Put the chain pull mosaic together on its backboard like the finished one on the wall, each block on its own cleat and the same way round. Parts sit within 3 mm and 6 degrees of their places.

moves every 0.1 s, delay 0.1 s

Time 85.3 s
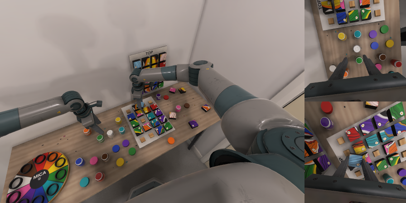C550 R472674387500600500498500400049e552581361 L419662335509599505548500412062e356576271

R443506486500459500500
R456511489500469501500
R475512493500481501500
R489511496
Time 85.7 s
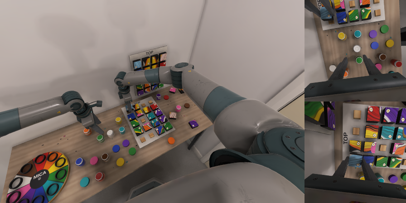C550 R453677383500600500543500410049e533583359 L419662335509599505548500412062e356576271

hold
R500502499500499500500
hold
hold
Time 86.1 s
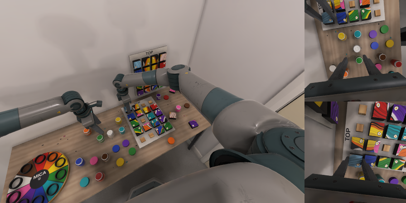C550 R451679382500600500548500412049e529584358 L419662335509599505548500412062e356576271

R501499499
hold
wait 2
R503499499
hold
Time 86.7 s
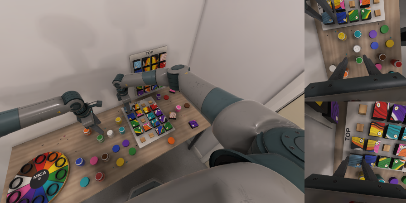C550 R451679382500600500548500412049e528584358 L419662335509599505548500412062e356576271

hold
hold
hold
R501505499
R501512499
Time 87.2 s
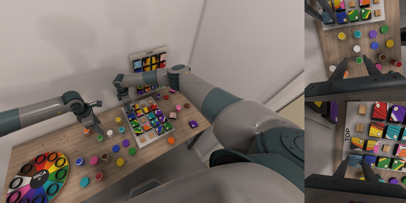C550 R452679382500600500548500412049e529584358 L419662335509599505548500412062e356576271

R501516499
R501514500501500501500
R501510499
R502506499501500500510
